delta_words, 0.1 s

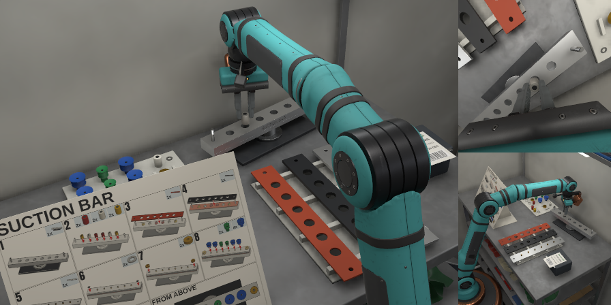R 6 740 1187, 0 100 0, -99 0 -14, 19. Base. Camera 849, -3 59 81, 100 4 0

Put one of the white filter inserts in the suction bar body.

R left 1 down 6 away 1 close 18 B500500500
